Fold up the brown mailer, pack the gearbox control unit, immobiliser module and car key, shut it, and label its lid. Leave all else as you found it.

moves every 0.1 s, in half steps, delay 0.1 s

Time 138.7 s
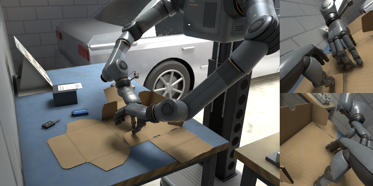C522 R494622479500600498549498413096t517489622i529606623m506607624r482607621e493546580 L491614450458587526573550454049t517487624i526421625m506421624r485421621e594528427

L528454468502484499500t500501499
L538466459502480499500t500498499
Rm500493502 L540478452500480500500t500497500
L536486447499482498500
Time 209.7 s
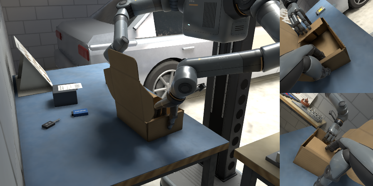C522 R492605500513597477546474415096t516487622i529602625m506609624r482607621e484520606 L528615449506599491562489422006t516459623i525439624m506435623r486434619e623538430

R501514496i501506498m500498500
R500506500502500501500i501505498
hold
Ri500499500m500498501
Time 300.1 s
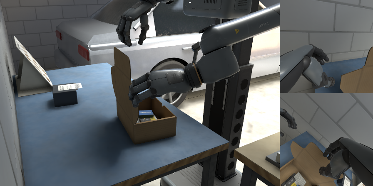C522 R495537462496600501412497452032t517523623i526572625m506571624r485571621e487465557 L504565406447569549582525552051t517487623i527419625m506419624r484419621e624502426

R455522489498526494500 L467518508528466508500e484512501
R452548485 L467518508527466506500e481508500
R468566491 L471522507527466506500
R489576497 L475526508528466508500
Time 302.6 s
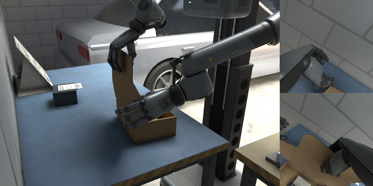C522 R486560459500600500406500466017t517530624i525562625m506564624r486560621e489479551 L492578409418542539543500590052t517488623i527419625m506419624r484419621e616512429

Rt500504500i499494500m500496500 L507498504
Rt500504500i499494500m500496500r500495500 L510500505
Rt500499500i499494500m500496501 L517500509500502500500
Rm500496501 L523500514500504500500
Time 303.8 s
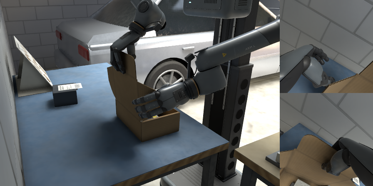C522 R486562460500600500406500465000t515536623i524548624m506551623r487552622e489480551 L505576423422542547552500585051t517487624i527419625m506419624r484419621e629510430

L490494535500534500500t500503499
Rm500494497 L488494537500536500500
L484494538500532500500e491540519
L484494536502526499500t502507500
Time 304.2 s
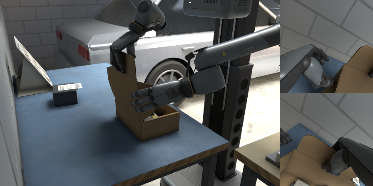C522 R486562460500600500406500466000t515535623i523547624m506550623r487552622e489480551 L503575431437543565572500570049t515484623i527419625m506419624r484419621e630516433

L489494524502514499500t503507500
Lt504506501
L497498503501500502500t503504501
hold
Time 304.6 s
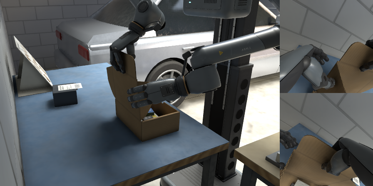C522 R485562460500600500406500465000t515535623i523547624m506550623r487552622e489480551 L502575435443543570578500563054t517490623i527419625m506419624r484419621e628520434

Rt507535483m500495497
L497500503500500500500t501498500i500503500m500502500r500503500
L490498516500510500500t500495500i500505500m500505500r500505500
L483496526500518500500t500495500
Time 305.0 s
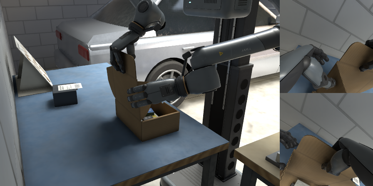C522 R485562460500600500406500465000t515535623i523547624m506550623r487552622e489480551 L502575435444542571579500562053t517490624i527420625m506420624r485421621e628521435

L476496530500522500500t500495500i500505500m500505500r500505500
L475498528500522500500t501495500i500505500m500504500r500505500
L476498524500518500500t501500500i500505500m500504500r500505500
L477498522500514500500i500505500m500504500r500505500
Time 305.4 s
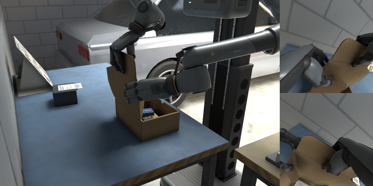C522 R485562460500600500406500465000t515535623i523547624m506550623r487552622e489480551 L498574442457542580588500548041t515484623i526427625m506427624r485427621e622524436

Rt508534483r501490495 L479500519500512500500i500505500m500504500r500505500
L479500513500510500500i500505500m500504500r500505500
L482500510500510500500i500505500m500504500r500505500
L483498507500510500500i500505500m500504500r500505500
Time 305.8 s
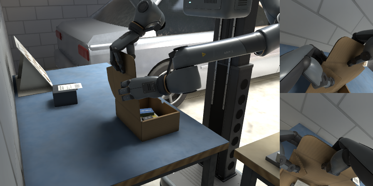C522 R485562460500600500406500465000t516535623i523547624m506550623r487552622e489480551 L494574445464542583592500539039t516488623i525433625m506431624r486433621e615525436

L487500506500508500500i500505500m500504500r500505500
L490500503500506500500i500505500m500504500r500505500
L494500502i500505500m500504500r500505500
L496500501i500505500m500504500r500505500
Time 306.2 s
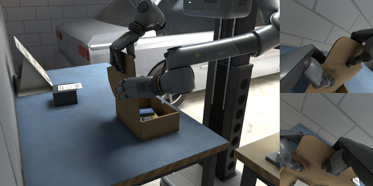C522 R485562460500600500406500465000t516535623i523547624m506550623r487552622e489480551 L492574447470542585594500534034t516488624i525439625m506436624r486439621e610526437

Lm500504500
L499500502m500504500
Lt501493500m500499500r500503500
L501500502t501484499i500505498m500501499
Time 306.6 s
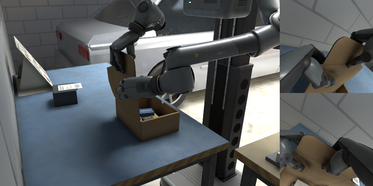C522 R485562460500600500406500465000t516535623i523547624m506550623r487552622e489480551 L491574447469542585594500534029t516488624i524443625m506441624r487443621e610526437

Lt502476496i499510496m500503498
Lt503472493i499513494m500506497
Rt508534484r501489494 Lt503477494i499509496
Lt503479494i499510497m500506499r500505500
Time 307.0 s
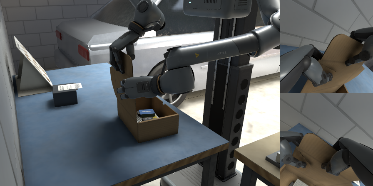C522 R485562460499600500406499466000t516536623i524549624m506550623r487550621e489480551 L492574447470542585594500534008t516472622i524451621m506445622r487446621e610526437

Li499511497m500505500
R504502501t505525490i499485493m500496498r500494497 Lt503480494i499513496m500505500r500505500
R509508501t502509497i500495498m500499499r500498499 L498498501t503478493i499515494m500505499r500503500
R513508502t500499500i500501500m500501500r500501500 Lt504476493i499516494m500505499
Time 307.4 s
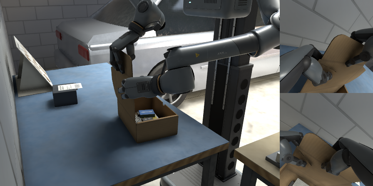C522 R485562460499600500406499466000t517536623i524549624m506550623r487550621e489480551 L492574447469542585594500534005t516472622i524451623m506450622r487450621e610526437

R511472503t500499500m500502500r500501500
R507428502499500498500t500498500i500501500m500502500r500502500e493458512 Lt504477494i499512495m500502500
R502400499494504500500t500498500i500501500m500502500r500502500e491442519 Lt503482495i499509496m500500501r500503498
R498404507487508500500t500495500i501505500m500505501r499507500 Lt503486497i499506498m500499501r500503499
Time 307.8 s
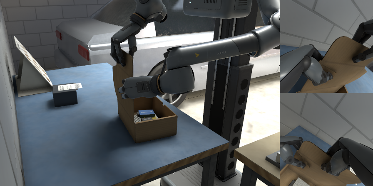C522 R487552460500600498406499466003t516534623i524552625m506553623r487552621e488476553 L491574447469542585594500534005t516474623i523453624m506452623r487451621e610526437

R485436527475516499500t500490500i501516500m500512501r499514500 Lt503490498i500505498m500499501r500502499
R469470549462522499500t500486500i502518500m500514501r498517500 Lt503492499i500504499r500501500
R454494568456526499500t500484500i502517499m500518500r498518500 Lt502494499i500504499m500499500
R449502578454526499500t500485500i502516499m500516500r499511500e471522609 Lt502495499i500503499m500499500
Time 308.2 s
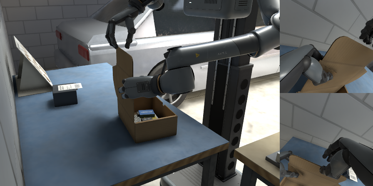C522 R483540466497597477402493479028t516522623i525568625m506566624r486568621e483471564 L492574447469542585594500534007t516475624i523453624m506450624r487451622e610526437

R448504583453526498500t500492500i501511500m500512500r499511500e481526615 Lt502495499i500501499r500500499
R448504585453526498500t500498500e493532613 Lt502496499
R448506583454526499500e502546615 Lt501497500i500501500e497496497
R452504575458524498500e511562605 Lm500499500
